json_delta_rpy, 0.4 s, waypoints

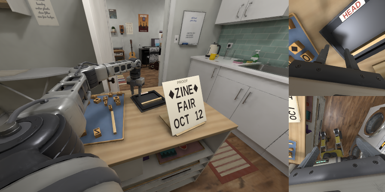R 300 -163 430, 0 0 -100, 0 -100 0, 110. L 479 521 70, 0 0 -100, 37 -93 0, 45. Base. Head 45 32. Camera 103 63 414, 60 60 -52, 71 -71 0

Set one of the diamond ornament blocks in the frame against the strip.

{"right": {"position": {"x": 0.2, "y": 0.0, "z": 0.0}}, "left": {"position": {"x": -82.9, "y": 99.9, "z": -8.9}, "rotation": {"roll": -0.2, "pitch": -0.1, "yaw": 39.9}}, "head": {"pan": -0.1, "tilt": 0.0}}
